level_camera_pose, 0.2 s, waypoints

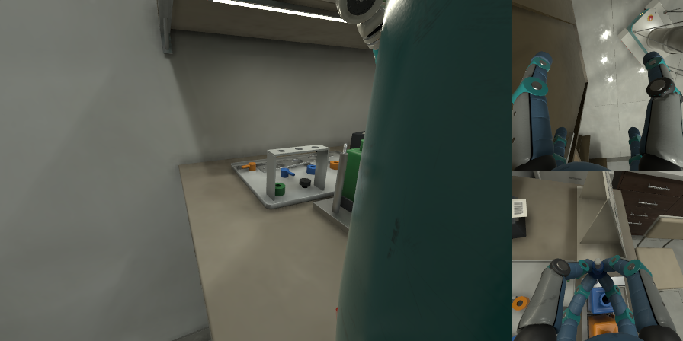R 330 -16 445, 77 62 14, -17 41 -89, 13, tips 0 -15 123, 15 0 123, 0 11 122, -11 0 122. L -444 -58 -294, 0 100 0, 51 0 86, 126, tips 0 73 123, 73 0 123, 0 -73 123, -73 0 123. Base. Head -60 20. Camera 219, 0 35 94, 100 0 0
R582496361577562514483541411013t500500500i500500500m500500500r500500500 L389485177500600500551500586126t500500500i500500500m500500500r500500500 B500500500 E500500

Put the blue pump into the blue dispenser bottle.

R576489351579559513471557423001t500510495i486498492m501488494r510497495 B499500501
